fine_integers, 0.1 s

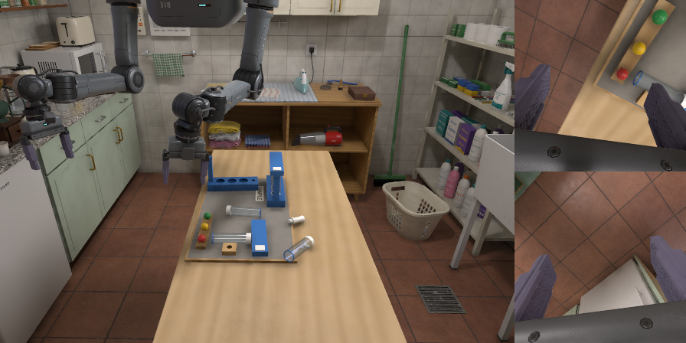R 475 -299 244, 8 12 -99, 94 -34 4, 94. L 444 95 207, 7 -13 -99, -45 88 -15, 94. Base. Camera 1289 480 687, -88 -18 -45, -20 98 0
47485,-29942,24430,-25203,-17739,-2168,9400,44411,9498,20736,-7218,30075,-2184,9400,0,0,0

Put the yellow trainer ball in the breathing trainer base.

47465,-29933,24412,-25204,-17739,-2167,9400,44159,9869,19618,-1446,30192,-2061,9400,-11,20,1
